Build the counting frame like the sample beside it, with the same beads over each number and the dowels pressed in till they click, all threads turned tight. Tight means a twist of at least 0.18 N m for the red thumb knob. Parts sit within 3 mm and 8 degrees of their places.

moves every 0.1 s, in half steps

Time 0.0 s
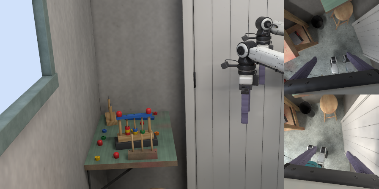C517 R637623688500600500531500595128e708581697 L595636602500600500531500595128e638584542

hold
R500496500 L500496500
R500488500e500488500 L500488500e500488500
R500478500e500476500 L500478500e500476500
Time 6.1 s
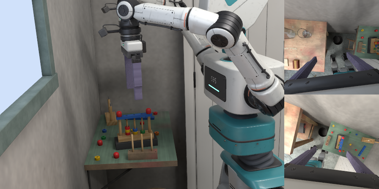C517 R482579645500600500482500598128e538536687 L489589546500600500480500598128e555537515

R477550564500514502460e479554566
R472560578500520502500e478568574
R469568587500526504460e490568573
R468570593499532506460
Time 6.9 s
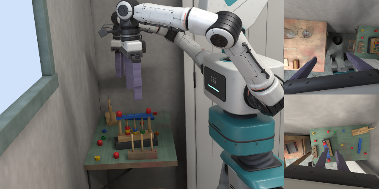C517 R468609684493600502528501596032e536563715 L489589547500600500479500598128e555538515

R466572593503540506500e508558535
R468572595505540507500e507554529
R466572597505540507500e508548523
R466570595505538507500e506546519
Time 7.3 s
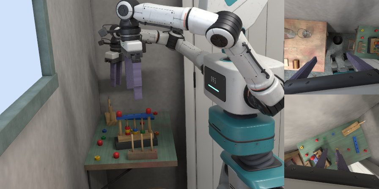C517 R460625706489599507556500583032e538575721 L489589547500600500480500598128e555538515

R468570595505538507500e503544514
R468572595505536507500
R466572595505534507500
R466568593506530505500e483522494
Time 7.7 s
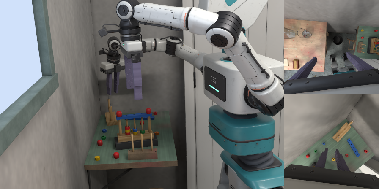C517 R454642727489598514576500565032e536582723 L489589547500600500480500598128e555538515

R471564585504524502500e477520490
R474556574504518504500
R478542556504512504500
R484528539502508502500
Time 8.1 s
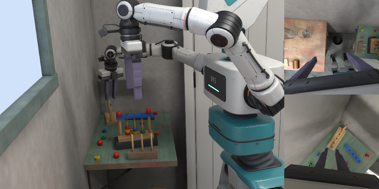C517 R449653742489598517584500554032e531586721 L489589547500600500480500598128e555538515

R490514519
hold
hold
hold
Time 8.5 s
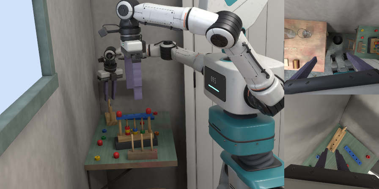C517 R448654744489598517585500553032e530586720 L489589547500600500480500598128e555538515

R500514500
R498532500
R498548500
R500556500
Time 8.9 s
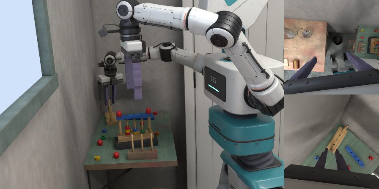C517 R448662744489598518585500553032e529588720 L489589547500600500480500598128e555538516

R500556500
R500550500
R498538500
R498526500
